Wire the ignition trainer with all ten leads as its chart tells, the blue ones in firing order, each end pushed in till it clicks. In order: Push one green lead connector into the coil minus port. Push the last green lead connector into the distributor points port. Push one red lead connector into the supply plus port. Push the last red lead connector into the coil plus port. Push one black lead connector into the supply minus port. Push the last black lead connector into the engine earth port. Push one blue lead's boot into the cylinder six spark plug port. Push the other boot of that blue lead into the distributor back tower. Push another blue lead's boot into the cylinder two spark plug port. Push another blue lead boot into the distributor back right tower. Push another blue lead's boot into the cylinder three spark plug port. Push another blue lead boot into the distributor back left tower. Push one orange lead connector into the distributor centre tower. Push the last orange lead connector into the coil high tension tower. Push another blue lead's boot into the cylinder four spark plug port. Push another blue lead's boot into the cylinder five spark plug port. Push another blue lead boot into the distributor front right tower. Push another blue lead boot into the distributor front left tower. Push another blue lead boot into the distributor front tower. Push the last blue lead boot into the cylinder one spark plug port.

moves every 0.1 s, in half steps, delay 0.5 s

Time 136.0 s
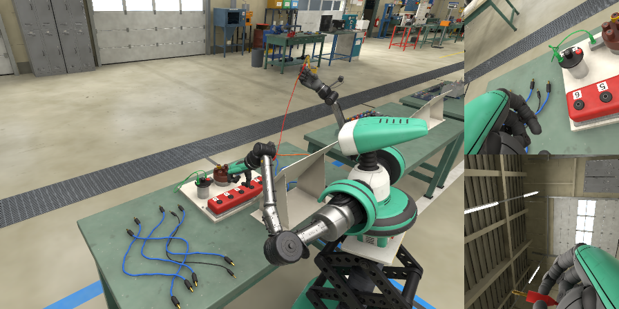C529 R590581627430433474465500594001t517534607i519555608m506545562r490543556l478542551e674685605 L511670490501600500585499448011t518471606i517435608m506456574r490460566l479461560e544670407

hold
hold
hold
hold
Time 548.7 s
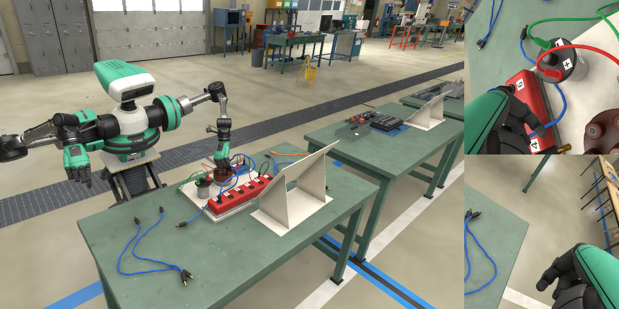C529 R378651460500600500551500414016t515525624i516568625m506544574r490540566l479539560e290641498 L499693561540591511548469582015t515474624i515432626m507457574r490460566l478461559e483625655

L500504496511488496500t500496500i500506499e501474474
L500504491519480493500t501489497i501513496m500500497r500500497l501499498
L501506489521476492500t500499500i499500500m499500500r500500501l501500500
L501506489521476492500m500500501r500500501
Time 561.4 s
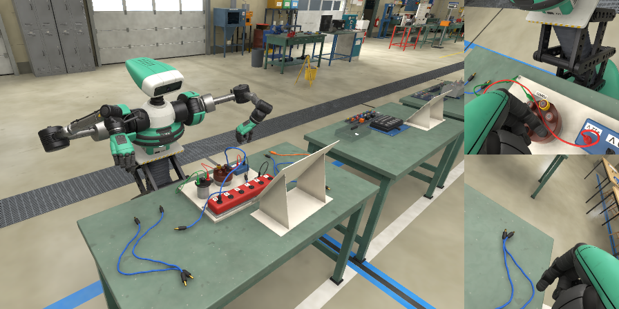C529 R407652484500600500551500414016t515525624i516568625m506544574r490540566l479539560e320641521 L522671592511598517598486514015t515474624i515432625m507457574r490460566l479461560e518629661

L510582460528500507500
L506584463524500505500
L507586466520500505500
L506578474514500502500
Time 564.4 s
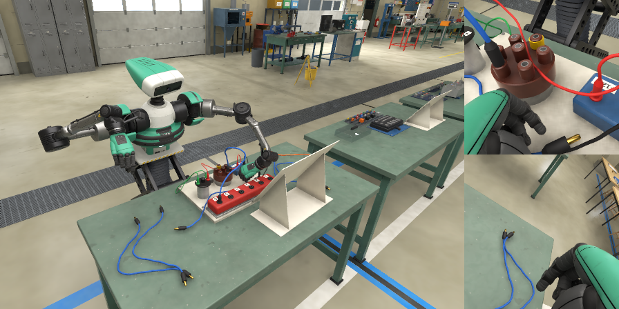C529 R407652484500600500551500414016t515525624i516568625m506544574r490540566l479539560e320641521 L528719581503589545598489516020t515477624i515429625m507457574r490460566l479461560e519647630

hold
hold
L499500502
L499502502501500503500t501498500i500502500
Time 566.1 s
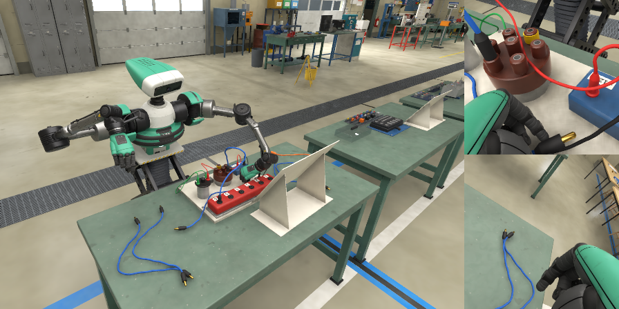C529 R407652484500600500551500414016t515525624i516568625m506544574r490540566l479539560e320641521 L528722583502589545598490516006t515470624i516440626m507457574r490460566l479461560e519648630

Lm500500497r500500497
Lt502479493i502521491m500500497r500500497l501499497
Lm500500497
Lm500500497r500500497l500500498
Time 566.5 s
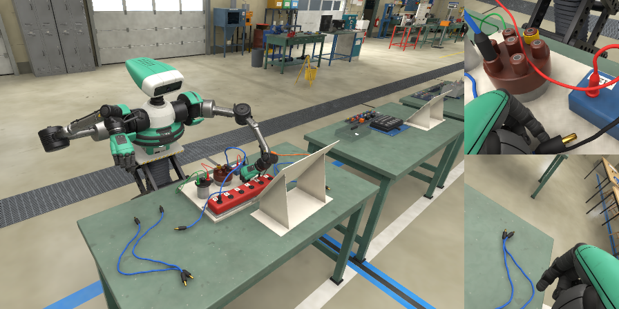C529 R407652484500600500551500414016t515525624i516568625m506544574r490540566l479539560e320641521 L528722583502589545598490516004t515469624i516443625m507457573r490460565l479461559e519648630

Li502522491m500500497r500500497l500500498
hold
Lt504478492m500500497r500499498l500499498
hold
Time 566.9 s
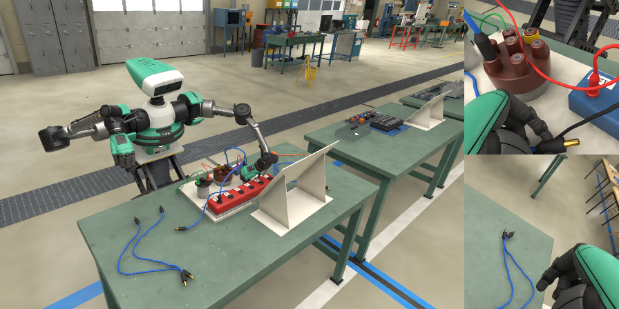C529 R407652484500600500551500414016t515525624i516568625m506544574r490540566l479539560e320641521 L528722583502589545598490516003t514468624i517443625m507457569r490460561l479460555e519648630

hold
Li499522490m500499498r499499499l500499499
Lt503479493i498521491m500499499
Lt503489497i499511495m500500503r500500502l500500502
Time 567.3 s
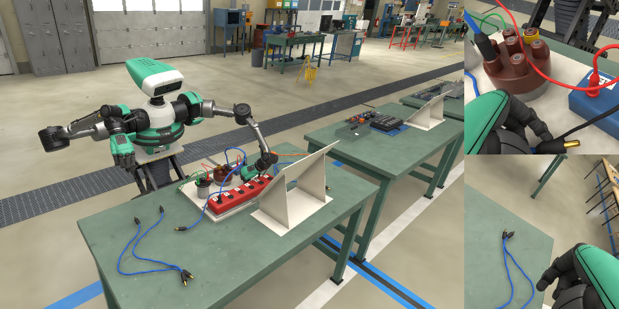C529 R407652484500600500551500414016t515525624i516568625m506544574r490540566l479539560e320641521 L528722583502589545598490516003t514468624i521444626m507457566r491460559l479460553e519648630

Lt502503499i499494499m500501509r500501506l500501504
Lt502509500i496485499m500501509l501502507
Lt501510500i497484500l500501505
Li496488500m499500503r500500502l500501504
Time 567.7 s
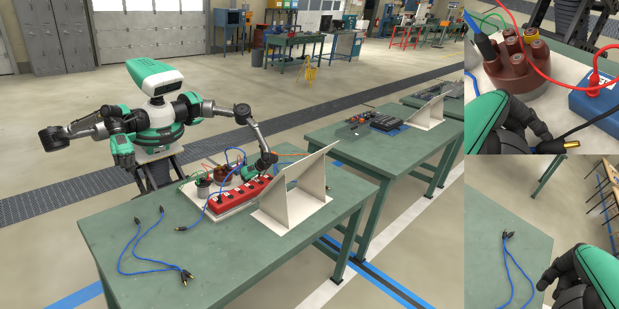C529 R407652484500600500551500414016t515525624i516568625m506544574r490540566l479539560e320641521 L528722583502589545598490516003t513468624i518444626m507456563r490459557l479459551e519648630

Lt500503500i498496500r500500502
Li499500500r500500502
Li500502500r500500502
hold
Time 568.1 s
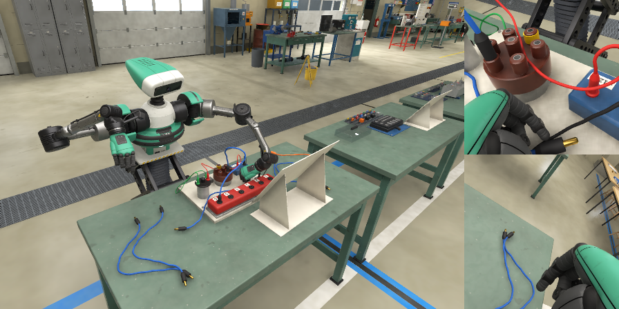C529 R407652484500600500551500414016t515525624i516568625m506544574r490540566l479539560e320641521 L528722583502589545598490516016t515475624i517432625m507457572r490460563l479461558e519648630

Li500501500
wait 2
L499500502496504498500e500490500
L501500503492508498500
L501500503487512499500
L500504504486514498500
L501504503484514497500
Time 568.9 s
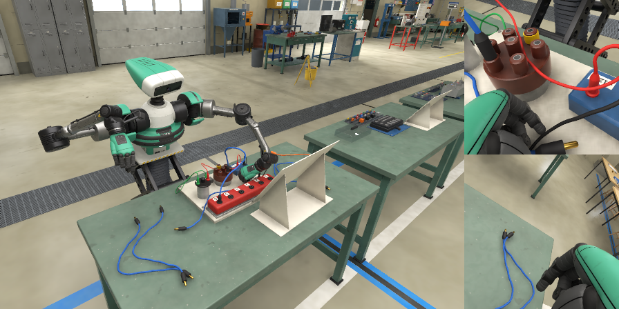C529 R407652484500600500551500414016t515525624i516568625m506544574r490540566l479539560e320641521 L528722583502589545598490516021t515478624i515428625m506457574r490460566l478461560e519648630

L501504503484514497500
L500500500502498501500
hold
L501500498
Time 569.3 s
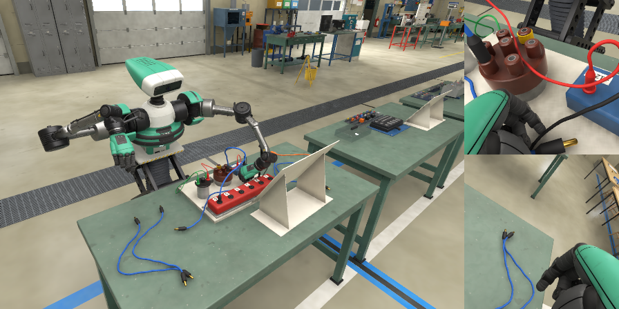C529 R407652484500600500551500414016t515525624i516568625m506544574r490540566l479539560e320641522 L528722583505592539599490509021t515478624i515428625m506457574r490460566l478461560e520646633

hold
hold
Li500501500
L501500503496504498500
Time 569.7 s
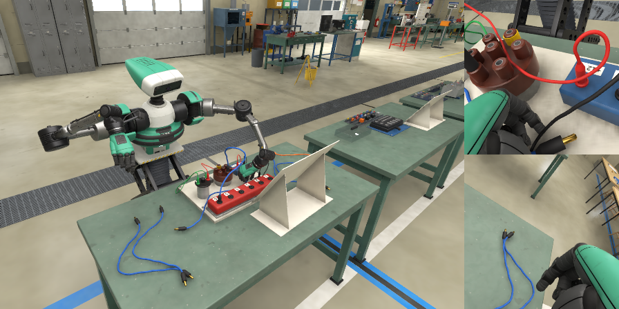C529 R407651484500600500551500414016t515525624i516568625m506544574r490540566l479539560e320641522 L528722583507593535599490506021t515478624i515428625m506457574r490460566l478461560e520646634

L501502503487510499500
L500502504483512499500
L503502504490508498500
L502504501
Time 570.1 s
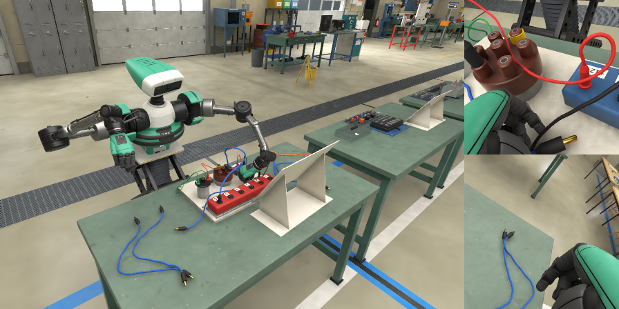C529 R407651484500600500551500414016t515525624i516568625m506544574r490540566l479539560e320641522 L528722583507593536599490507021t515478624i515428625m506457574r490460566l478461560e520646634

hold
L502504501500500500500t500498500i499503500
Lt500496500i499504500
Li500505500
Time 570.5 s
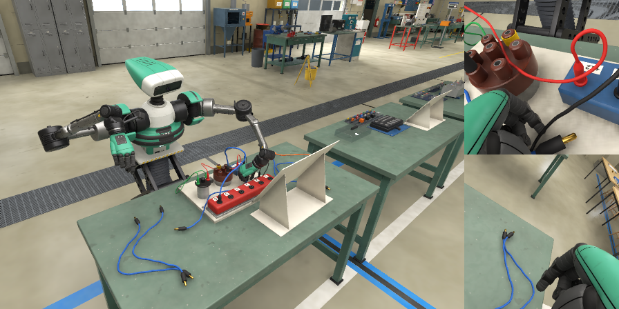C529 R407651484500600500551500414016t515525624i516568625m506544574r490540566l479539560e320641522 L528722584510596527599489501020t515478624i515429625m506457574r490460566l478461560e521645638

Lt500497500i500505500
Lt500497500i500505500
Lt500497500i500505500
Lt500497501i500506500
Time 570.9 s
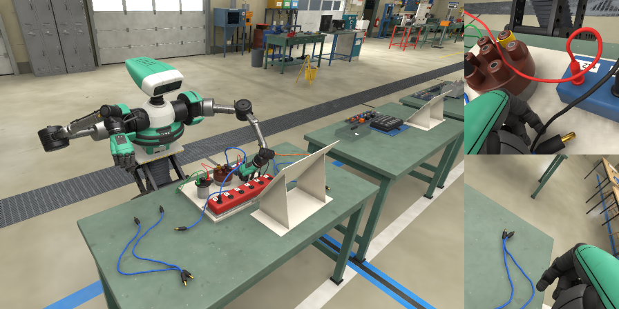C529 R407652484500600500551500414016t515525624i516568625m506544574r490540566l479539560e320641522 L528722584510596527599490500018t515476624i515429625m506457574r490460566l478461560e521645638

Lt500497501i500506500
Lt500496500i501506500
Lt500494500i501506500
Lt500494500i501506500
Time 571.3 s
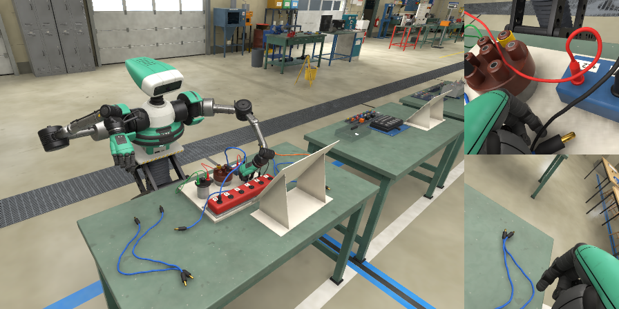C529 R407652484500600500551500414016t515525624i516568625m506544574r490540566l479539560e320641522 L528722583510596527599489500012t515472624i515434626m506457574r490460566l478461560e521645638

Lt500495498i500506498
Lt501485496i502516495m500500498r500500498l501499498
Lt502477492i504523491m501500497r500500497
Lt502475491i504524490l501500497
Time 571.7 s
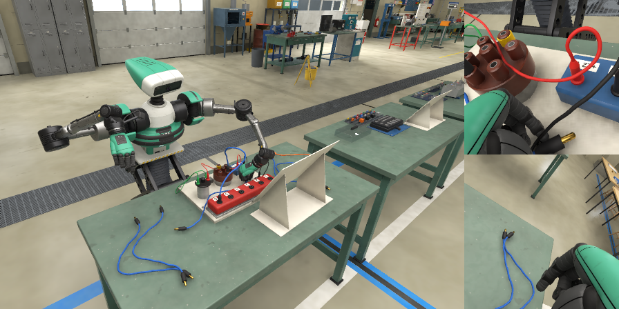C529 R407652484500600500551500414016t515525624i516568625m506544574r490540566l479539560e320641522 L528723583510596527599489500006t515469625i516440626m506457574r490460566l478461560e521645638

Lm500500497r500500497l501500497
Lm500500497r500500497
Lm500500497r500500497l500500498
Lm500500497r500500497l500500498
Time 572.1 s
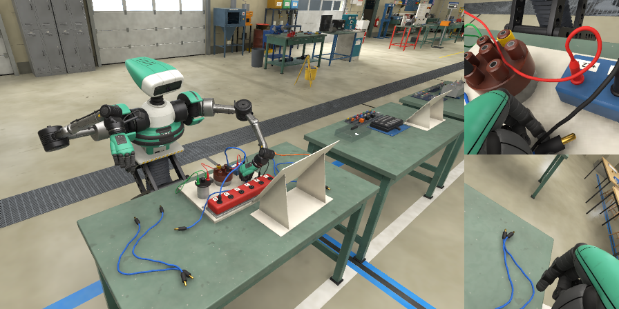C529 R407651484500600500551500414016t515525624i516568625m506544574r490540566l479539560e320641522 L528723584510596527599489500003t515467625i516442626m506457572r490460564l479460558e521645638

hold
Lt502485495i500515494m500500501r500500501l501500500
Lt501500498i498499498m500500505l500500504
Lt500510499i497487499m500500506r500499505l500501503
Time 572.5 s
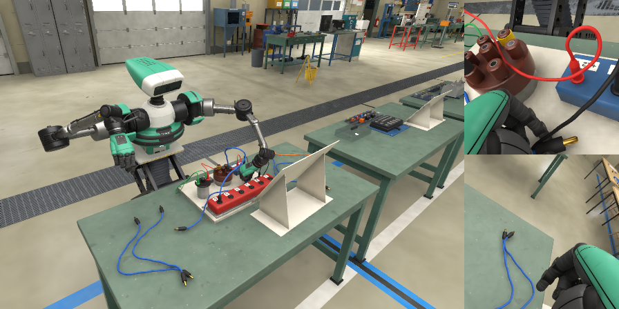C529 R407652484500600500551500414016t515525624i516568625m506544574r490540566l479539560e320641522 L529723583510596527599489501002t515467625i519443626m506457568r490460561l479460555e521645638

Lt501511500i498485500m500500506r500500505
Lt500510500i497485500m500500502r500499503l500500502
Lt500504500i497487500m500499501r500500502l500500502
hold
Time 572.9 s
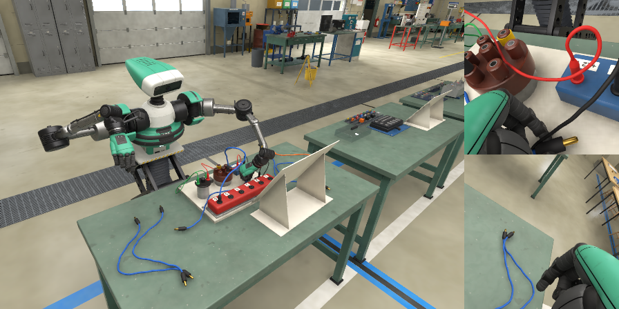C529 R407651484500600500551500414016t515525624i516568625m506544574r490540566l479539560e320641522 L528723584510596527599489500004t515468625i518442626m506457569r490460561l479461555e521645638

Li498492500m500500501l500500501
Li499494501
Li499495501
hold
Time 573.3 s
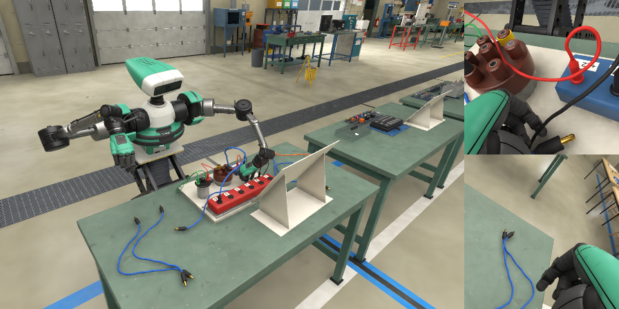C529 R407651484500600500551500414016t515525624i516568625m506544574r490540566l479539560e320641522 L529723584510596527599489500021t515479624i515430624m506457574r490460565l479461558e521645638

Li500496501
Li500497501
Li500497502
Li500498502
L500506500500504500500
L501510498503506499500t500499500i500501500
L501512498t500496500i500508499
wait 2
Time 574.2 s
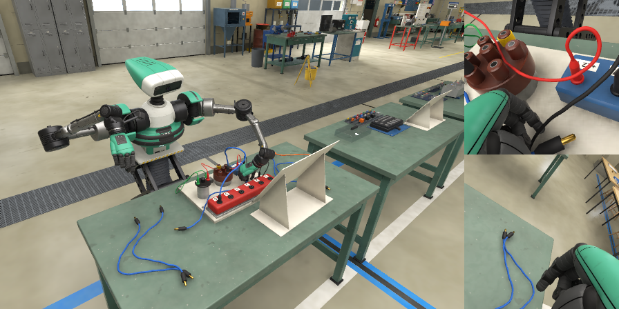C529 R407652484500600500551500414016t515525624i516568625m506544574r490540566l479539560e320641522 L529722583510596527599489501022t515478624i515427626m506457574r490460566l478461559e521645638

Lt500497501i500506500
Li500505500
Lt500497500i500505500
Lt500495500i501506500
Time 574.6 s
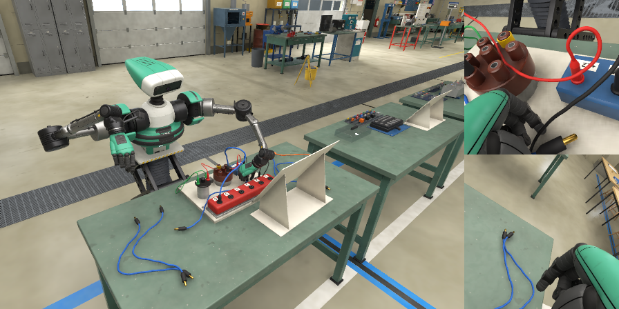C529 R407651484500600500551500414016t515525624i516568625m506544574r490540566l479539560e320641522 L528722583510596528599490498018t515476624i515430626m506457574r490460566l478461559e520646636

Lt500494500i501506500
Li500506500
L505508503t500495500i500506500
Lt500495498i500505498
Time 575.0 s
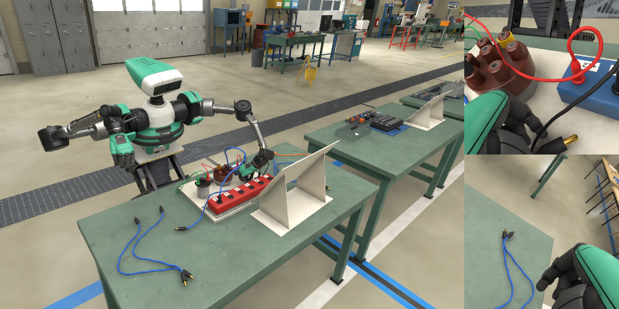C529 R407652484500600500551500414016t515525624i516568625m506544574r490540566l479539560e320641522 L528723583510596527599490498012t515473625i515436626m506457574r490460566l478461559e520646636

Lt501485496i502515495m500500497r500500498l501500499
Lt502477492i504523491r500500497l501500497
Lt502475491i504524490m500500497
Lm500500497r500500497l501500497
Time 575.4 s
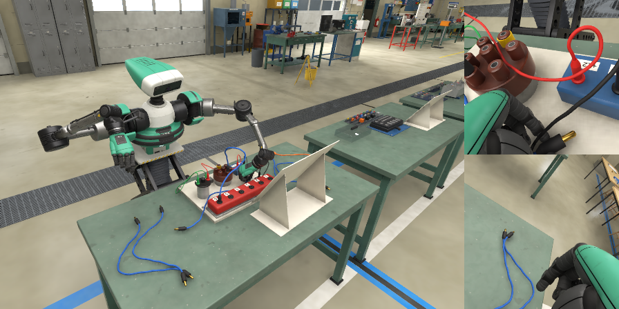C529 R407651484500600500551500414016t515525624i516568625m506544574r490540566l479539560e320641522 L528722583511596527599490498005t515469625i516440626m506457574r490460566l478461559e520645636

Lm500500497r500500497l501499498
Lm500500497l500499498
L503506504500502500500m500500497r499500497l500500498
Lm500500497l500500498
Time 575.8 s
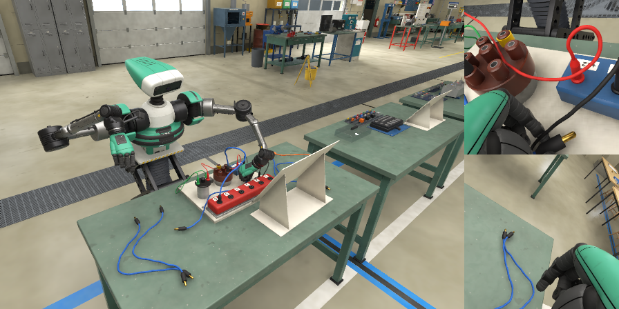C529 R407651484500600500551500414016t515525624i516568625m506544574r490540566l479539560e320641522 L528723583511596527599489498003t515467625i516442626m507457572r491460563l479461557e520646636

Lm500500497r500499497l500499498
Lt503477492i501522491m500500497r500499498l500499498
Lt503478492i501520491
Lt502479493i501519492m500499498r500499499l500499499
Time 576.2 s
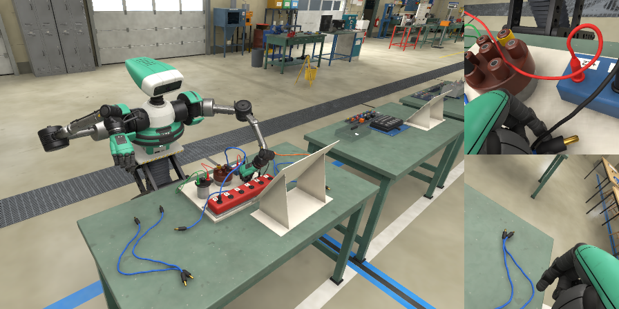C529 R407651484500600500551500414016t515525624i516568625m506544574r490540566l479539560e320641522 L529723583511596527599489498003t515467625i519443626m507457568r490460560l479460554e520646636

Lt503480493
Li499517493m500499499r500499499
Lt504480494r499499499
Lt504480494i503516494
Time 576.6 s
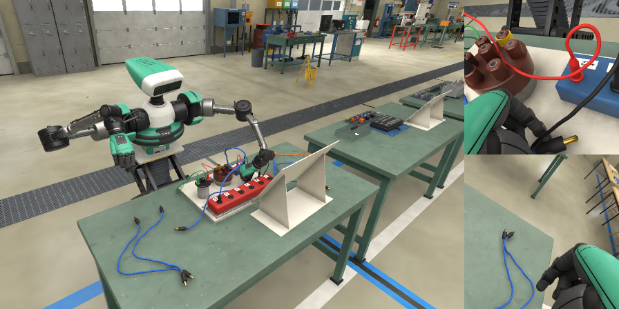C529 R407651484500600500551500414016t515525624i516568625m506544574r490540566l479539560e320641522 L529723583511596527599490497003t514467625i518443626m507456564r490459557l479459552e520646636

Lt503481494r500499499
hold
hold
hold
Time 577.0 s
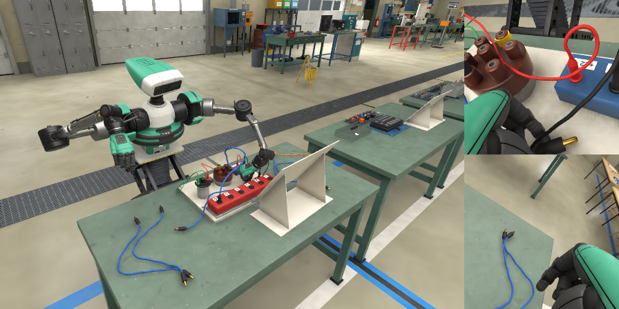C529 R407651484500600500551500414016t515525624i516568625m506544574r490540566l479539560e320641522 L529723583511596527599489497004t514468625i519444626m507455563r490458556l478459551e520646636

L500500500
L502496501500502500500
L500496504502512501500
L498496508501522503500t502486496i499512496
L497498507503528504500t502490497i499508497
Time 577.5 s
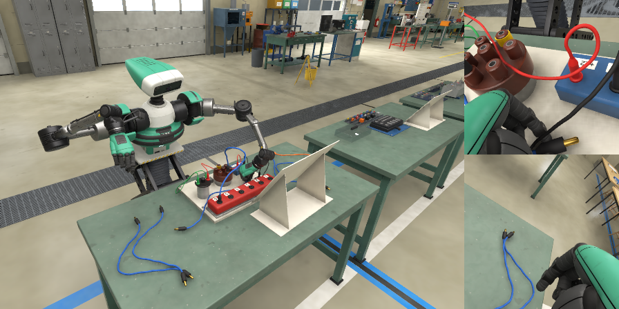C529 R407651484500600500551500414016t515525624i516568625m506544574r490540566l479539560e320641522 L529723583511596527599490497004t514468625i518444626m507455563r490457556l478458551e520646636

L497498507502530505500m500500501r499500501
L498500510502530505500l500500501
L498500510503528504500
L498500510503528504500
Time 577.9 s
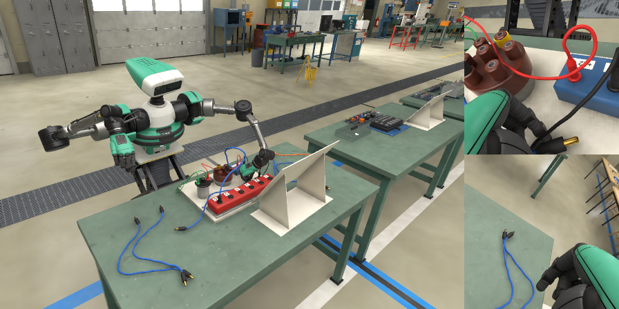C529 R408651484500600500551500414016t515525624i516568625m506544574r490540566l479539560e320641522 L529722584512595527599490491004t514468625i518443626m507455563r490457556l478458551e520645636

L498500510501530503500
L498500510501530503500
L497500507503526504500
L497504505503516504500
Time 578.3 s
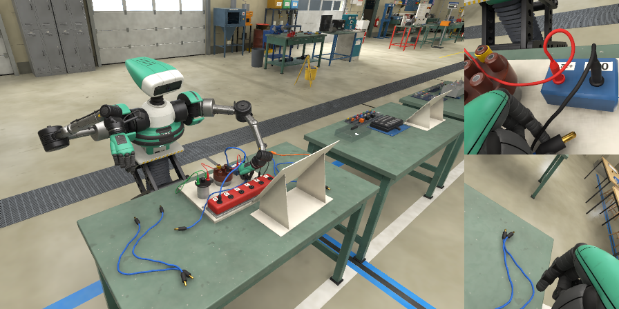C529 R407651484500600500551500414016t515525624i516568625m506544574r490540566l479539560e320641522 L528722586514596526595494470005t515468625i516442626m507455564r490457557l478458552e520645633

L499508502m500500501r500500501
Lt499495499i500503499m500500502r500500502l501501502
Lt499505500i500492500m500503505r500500504l500501503
Lt498512500i499485500m500501505r500501504l500501504
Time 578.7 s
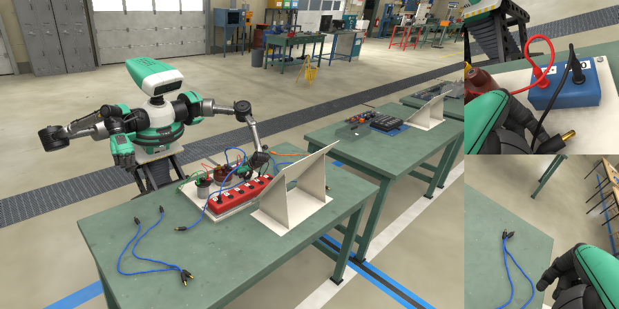C529 R407651484500600500551500414016t515525624i516568625m506544574r490540566l479539560e320641522 L528722587517596524587497450005t516468625i516442626m507455564r489457557l478458552e520645632

Lt498513499i499484499
Lt498513499i499485499m500500503r500500502
Lt499509499i499489499m500500502r500500502l501500502
Lt500506500i500492500m500500504
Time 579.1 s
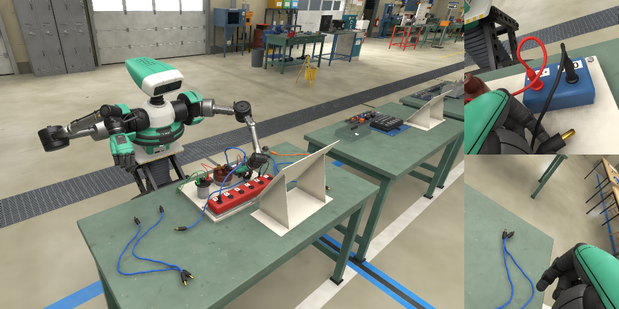C529 R407651484500600500551500414016t515525624i516568625m506544574r490540566l479539560e320641522 L528723588517596524584498446005t516468625i516442626m507455565r490458558l478459553e519645632

Lr500500502
Lt501494500i501502501r500501503l501501502
Lt501486499i501510500m500500498r500501500l501501500
Lt501480497i501516498m500500497r500500497l500500498
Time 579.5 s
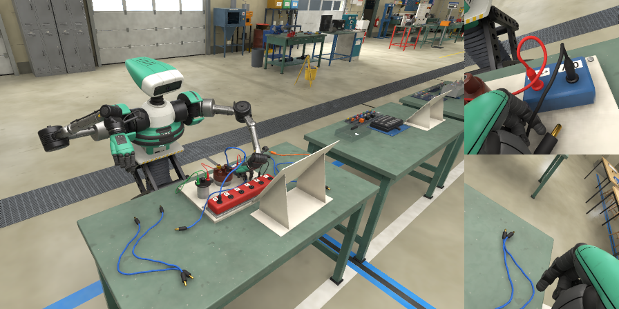C529 R407652484500600500551500414016t515525624i516568625m506544574r490540566l479539560e320641522 L528723588517596524584498446025t515481624i515426624m507457570r490458562l478460556e519645632

Lm500500497r500500497l501500497
Lt499508501i499496501m500500503r500500502l500500502
Lt499514502i499490502m500500502r500501503l500501503
L499490502t499516502i499489502m500500502l500500502
